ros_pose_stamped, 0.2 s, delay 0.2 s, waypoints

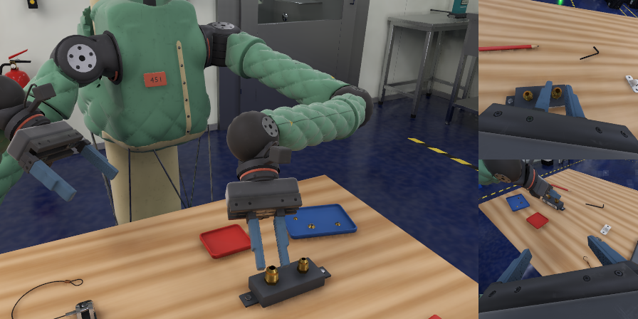R 675 -399 128, 71 44 -55, 63 -75 21, 110. L 935 -221 59, 71 -34 -62, -43 -90 0, 25. Camera 1303 -539 461, -74 52 -44, 57 82 1
right_pose: {position: {x: 0.6748, y: -0.3991, z: 0.1284}, orientation: {x: -0.808, y: -0.347, z: -0.471, w: 0.073}}
right_gripper: {position: 0.1100}
left_pose: {position: {x: 0.9350, y: -0.2212, z: 0.0593}, orientation: {x: 0.877, y: -0.198, z: 0.427, w: 0.095}}
left_gripper: {position: 0.0249}

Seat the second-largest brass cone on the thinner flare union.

right_pose: {position: {x: 0.6748, y: -0.3995, z: 0.1284}, orientation: {x: -0.807, y: -0.348, z: -0.471, w: 0.072}}
left_pose: {position: {x: 0.9324, y: -0.2162, z: 0.0828}, orientation: {x: 0.874, y: -0.197, z: 0.433, w: 0.098}}
